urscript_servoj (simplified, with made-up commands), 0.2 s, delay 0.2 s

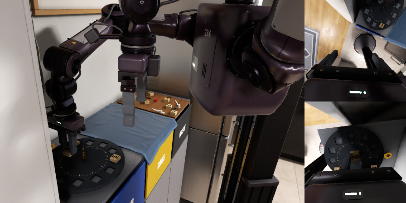R joints 95 9 -112 75 -70 10 101, 524 -26 110, 0 0 -100, 83 -56 0, 27. L joints 149 46 -115 136 -75 40 160, 329 161 342, 0 0 -100, -28 -96 0, 110. Torso joints 866. Base. Camera 365 605 553, -14 -90 -40, -99 14 5
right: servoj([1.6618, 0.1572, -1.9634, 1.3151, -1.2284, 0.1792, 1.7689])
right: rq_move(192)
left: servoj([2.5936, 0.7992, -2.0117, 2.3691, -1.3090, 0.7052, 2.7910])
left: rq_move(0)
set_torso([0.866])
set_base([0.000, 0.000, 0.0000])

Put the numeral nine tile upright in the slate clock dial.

right: servoj([1.5742, -0.0726, -2.0011, 0.9933, -1.2059, 0.2292, 1.6852])
right: rq_move(216)
left: servoj([2.5926, 0.7966, -2.0100, 2.3689, -1.3071, 0.7058, 2.7945])
set_base([0.000, 0.000, 0.0002])
